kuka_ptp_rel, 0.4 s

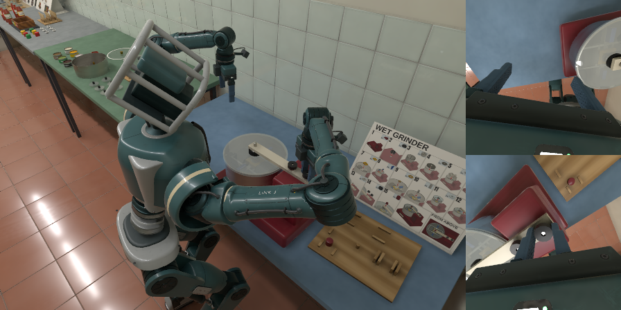R joints 124 48 -112 112 112 -86 68, 411 -201 260, 1 1 -100, -17 -99 -1, 31. L joints 134 57 -105 112 121 -103 45, 364 248 355, -1 1 -100, -18 -98 0, 110. Torso joints 326. Base. Camera -117 -727 952, 34 68 -65, 88 -48 -4

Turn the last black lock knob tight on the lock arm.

R: PTP_REL {A1 0.74, A2 -0.15, A3 -0.92, A4 0.13, A5 0.15, A6 0.52, A7 16.99}
R: GRIP(0.7)
